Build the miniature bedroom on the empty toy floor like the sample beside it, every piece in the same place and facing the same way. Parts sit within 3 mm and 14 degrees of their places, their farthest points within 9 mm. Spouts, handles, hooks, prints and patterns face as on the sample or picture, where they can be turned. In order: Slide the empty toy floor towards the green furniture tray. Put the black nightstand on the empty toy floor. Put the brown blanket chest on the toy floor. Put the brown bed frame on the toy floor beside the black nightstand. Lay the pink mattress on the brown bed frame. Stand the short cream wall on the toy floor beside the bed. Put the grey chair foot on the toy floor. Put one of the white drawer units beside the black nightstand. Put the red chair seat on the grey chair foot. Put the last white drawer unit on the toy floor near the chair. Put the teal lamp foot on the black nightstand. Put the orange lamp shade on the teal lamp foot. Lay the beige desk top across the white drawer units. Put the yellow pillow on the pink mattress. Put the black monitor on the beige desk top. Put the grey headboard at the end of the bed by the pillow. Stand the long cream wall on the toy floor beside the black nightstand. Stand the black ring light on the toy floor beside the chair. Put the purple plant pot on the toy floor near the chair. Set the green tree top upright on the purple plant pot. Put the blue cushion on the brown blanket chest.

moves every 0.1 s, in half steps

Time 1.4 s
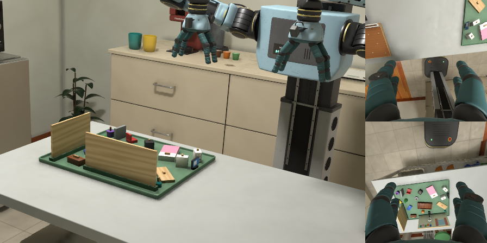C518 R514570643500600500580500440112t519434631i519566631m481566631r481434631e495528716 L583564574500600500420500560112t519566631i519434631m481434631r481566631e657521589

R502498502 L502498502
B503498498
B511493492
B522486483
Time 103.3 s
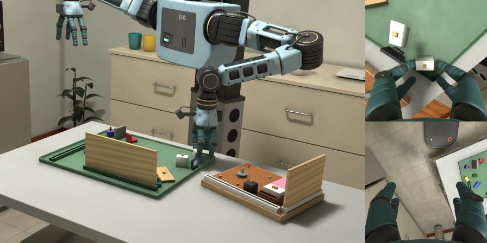C518 R407570687500600500563500422112t519434631i519566631m481566631r481434631e406528763 L524633600500600500484500599043t518530631i519471631m481471631r481529631e596555614

hold
L502502502
hold
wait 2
L504498500
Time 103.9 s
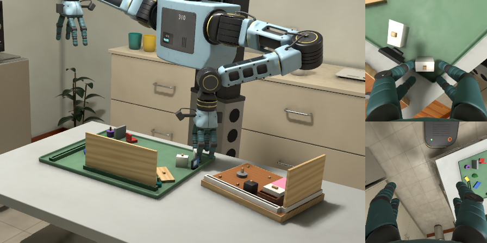C518 R407570687500600500563500422112t519434631i519566631m481566631r481434631e406528763 L524634600500600500484500599043t518530631i519471631m481471631r481529631e595555614

L506498498
hold
hold
hold
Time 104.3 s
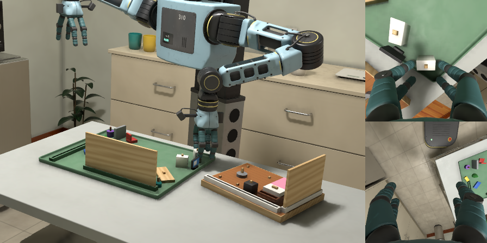C518 R407570687500600500563500422112t519434631i519566631m481566631r481434631e406528763 L525634600500600500484500599043t518530631i519471631m481471631r481529631e596555615

hold
Lt500495500i500505500m500505500r500496500
hold
Lt500495500i500505500r500496500
Lt500495500i500505500m500505500r500496500
Lt500495500i500505500m500505500r500496500
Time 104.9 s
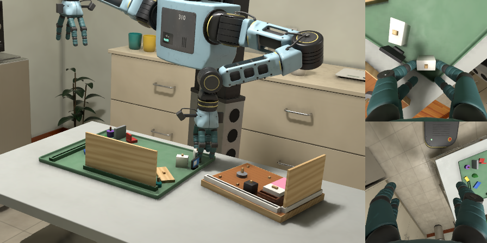C518 R407570687500600500563500422112t519434631i519566631m481566631r481434631e406528763 L525634600500600500484500599033t518524631i519476631m481476631r481525631e596555615

Lt500499500i500500501r500496500
Lt500497499i500504499r500498500
Lt500492497i500513496m500509497r500491497
Lt500487496i500521493m500517494r500484495
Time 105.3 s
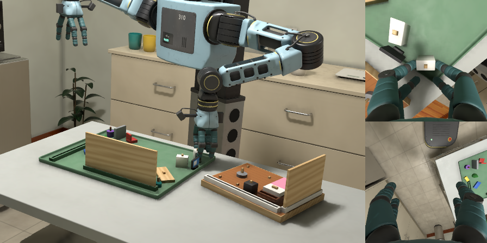C518 R406570687500600500563500422112t519434631i519566631m481566631r481434631e406528763 L525634600500600500484500599030t518522631i519476631m481481631r481521630e596555615

Lt500486496i500522492m500518493r500483494
Lt500486496i500523492
Lt500488497i500519494m500503499r500496499
Lt500491498i500515496m500496502r500503502
L500496500t500493499i500512497m500493503r500506503
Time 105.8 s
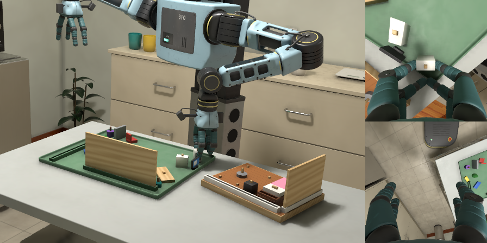C518 R407570687500600500563500422112t519434631i519566631m481566631r481434631e406528763 L525634600500600500484500599029t518521631i519477631m481494626r481508626e596555615

L500486500t500495499i500509498m500492503r500508503
L500470502t500496499i500508498m500492503r500508502
L502452500500496500500t500497499i500506499m500493502r500507502
L505436492500490500500r500505501e511508515
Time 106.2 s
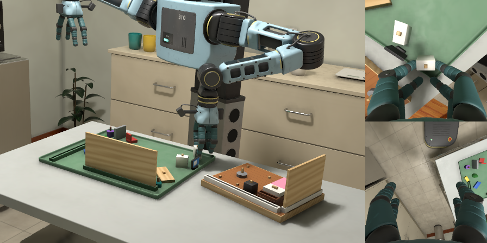C518 R406570687500600500563500422112t519434631i519566631m481566631r481434631e406528763 L525630599500600500484500599030t518522631i519476631m481485629r481517630e597555616

L512436475500470500500e509510515
L520448449500440500500t500494498i500510497m500502499r500498499e509512513
L530468430500410498500t500493498i500513496m500505498r500495498e505508506
L533484420500392498500t500492498i500514496m500507498r500493498e500506500
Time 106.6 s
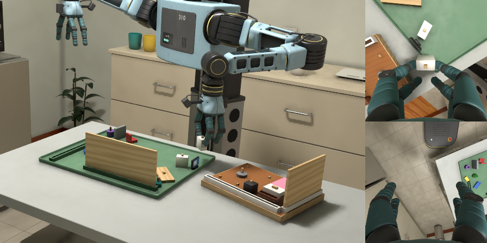C518 R406570687500600500563500422112t519434631i519566631m481566631r481434631e406528763 L527621594500600500463500593030t518522631i519476631m481484629r481518630e599557618

L533494420498384498500t500491497i500515495m500506498r500494498e496504496
L530498424498380500500t500491498i500514496e495502494
L530498428498380500500t500492498i500513496m500501500r500499500e493500491
L530500430498380500500t500493499i500512497m500498501r500502501e489498487
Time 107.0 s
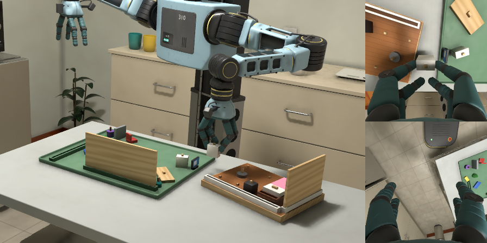C518 R407570687500600500563500422112t519434631i519566631m481566631r481434631e406528763 L533620579500600501409500541029t518522631i519477631m481490627r481512628e598558618

L530500430498380498500t500494498i500510497m500496501r500503501e485498483
L530502426498380498500t500495499i500509498m500496502r500504502e484498481
L530506424498382498500t500496499i500507498m500495501r500505501
L533516420498386500500m500497501
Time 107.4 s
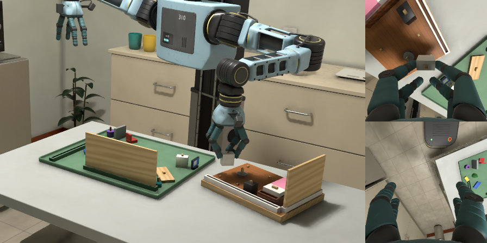C518 R407570687500600500563500422112t519434631i519566631m481566631r481434631e406528763 L537621568500600501402500480030t518522631i519476631m481487629r481515629e596557615

L530526430498404500500
L522532448498432500500t500494499i500510498m500501500r500499500
L514528471498460498500t500492498i500513497m500504499r500496499
L507518487i500514496m500505499r500494499
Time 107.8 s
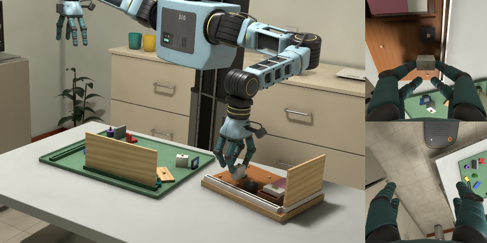C518 R407570687500600500563500422112t519434631i519566631m481566631r481434631e406528763 L542626556500600501427501431030t518522631i519477631m481486629r481517629e592555611

L502510496i500512496m500503499r500497499
L500504502498500500500t500494498i500510497m500499500r500501500
L500500502t500495499i500508498m500496501r500504501
Lt500496499i500507498m500495501r500505501
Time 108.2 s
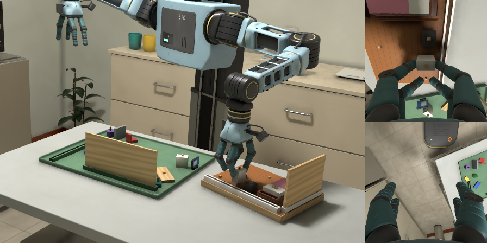C518 R407570687500600500563500422112t519434631i519566631m481566631r481434631e406528763 L542627555500600501429501429030t518522631i519477631m481487629r481515629e592555611

hold
Lr500501501
Lt500493498i500511497m500503499r500497499
L500500502t500492497i500513496m500505498r500495498
L500502502500502500500r500495498
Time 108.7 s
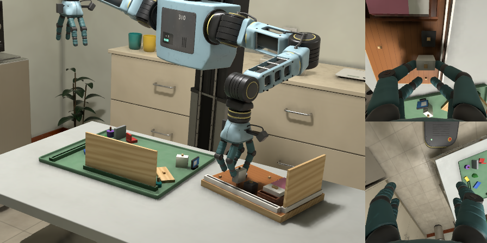C518 R407570687500600500563500422112t519434631i519566631m481566631r481434631e406528763 L542627555500600500429501429029t518522631i519476631m481486629r481516629e592555611

L500506502t500493498m500503499r500497499
L500506504t500492498i500514496m500502500r500498500
L500506504i500515495m500503499r500498499
L500506502i500515496m500502500r500498500
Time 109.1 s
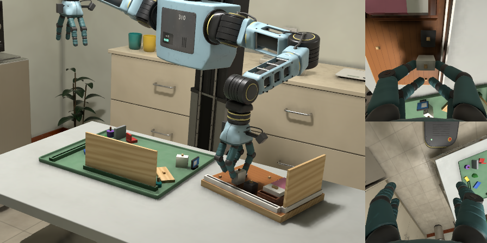C518 R407570687500600500563500422112t519434631i519566631m481566631r481434631e406528763 L542629555500600501428501430029t518522631i519477631m481489628r481513628e592555610

L500506502i500514496m500501500r500499500
L500506502i500513496m500499500r500501500
Lt500493499i500512497m500498501r500502501
Lt500494499i500511497m500497501r500503501
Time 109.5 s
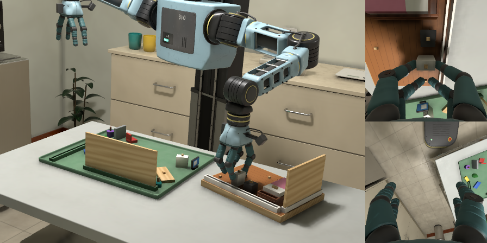C518 R407570687500600500563500422112t519434631i519566631m481566631r481434631e406528763 L542630555500600501428501430029t518522631i519477631m481490628r481512628e591555610

L502500502m500497501
Li500510498m500497501r500503501
Lt500494499i500509498
L502504502t500495499m500498501r500503501
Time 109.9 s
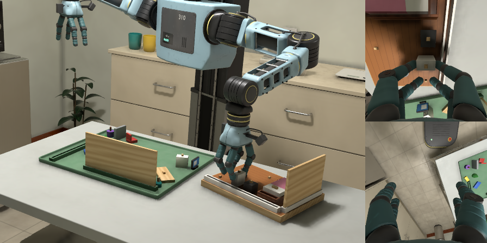C518 R407570687500600500563500422112t519434631i519566631m481566631r481434631e406528763 L542630555500600500428501430030t518522631i519477631m481487629r481515629e591555610

L500510502
L500514502i500508498
Lm500499500
hold
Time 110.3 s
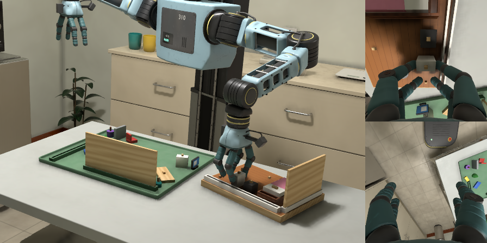C518 R407570687500600500563500422112t519434631i519566631m481566631r481434631e406528763 L542631555501600500429501430030t518522631i519477631m481485629r481517630e591555609

hold
hold
L502500502t500497499i500504499
L502498502t500499500i500499500
Lt500502500i500498500m500498500r500502500
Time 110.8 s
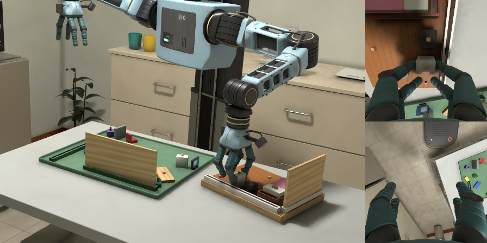C518 R406570687500600500563500422112t519434631i519566631m481566631r481434631e406528763 L542631555500600500429501430031t518523631i519476631m481485629r481517630e591555610

L500496502t500504500i500496500m500496500r500505500
L500482502t500508500i500493500m500489501r500510501
L498464506498502500500t500506500i500494500m500489501r500509501
L489458515498510500500t500503500i500498500m500490501r500507501
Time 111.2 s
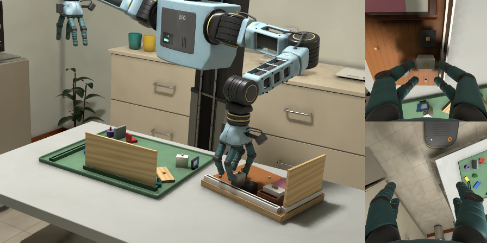C518 R407570687500600500563500422112t519434631i519566631m481566631r481434631e406528763 L542628555500600500428500431044t518530631i519470631m481475630r481526630e591555610

L476462528500522500500m500494501r500505501
L451476554502550500500e498506500
L427488576502576500500
L412496591502600500500m500499500
